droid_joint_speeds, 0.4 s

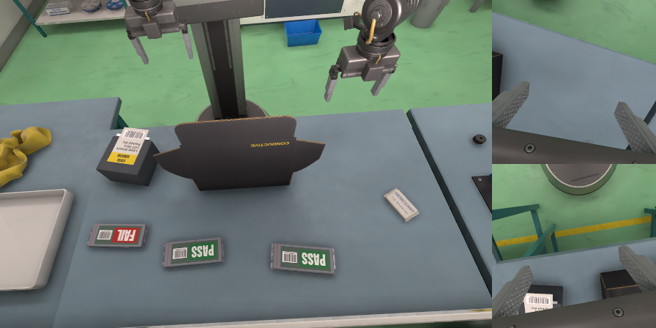R joints 123 20 -94 132 -74 28 -155, 368 -119 201, 0 0 -100, 0 100 0, 110. L joints 125 38 -127 99 -72 25 146, 535 339 157, 0 0 -100, 0 100 0, 110. Torso joints 685. Base. Camera 950 49 614, -48 1 -88, 11 99 -5

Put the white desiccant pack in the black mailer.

[-0.01, -0.02, -0.01, -0.03, -0.01, 0.00, -0.02, 0.00, -0.01, 0.00, -0.01, -0.03, 0.01, 0.01, -0.03, 0.00, 0.000, 0.014, 0.000, 0.057]
